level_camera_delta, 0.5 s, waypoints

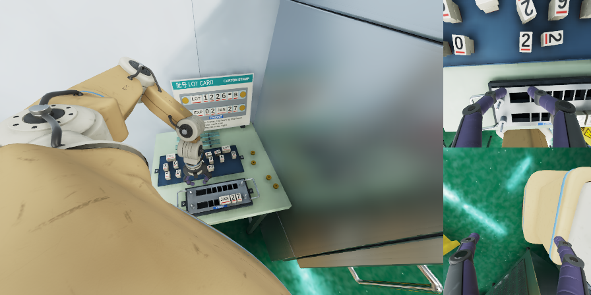R 211 927 -297, 0 100 0, -73 0 68, 126, tips 0 -74 146, 0 74 147. L -104 615 305, -1 100 -1, 98 1 18, 36, tips 0 26 146, 0 -26 147. Base. Head 43 50. Camera 1524, 0 77 64, 100 0 0

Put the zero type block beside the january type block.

R500500500500500500500t500500500i500500500 L425500545501383500499t500499500i500499500 B500500500
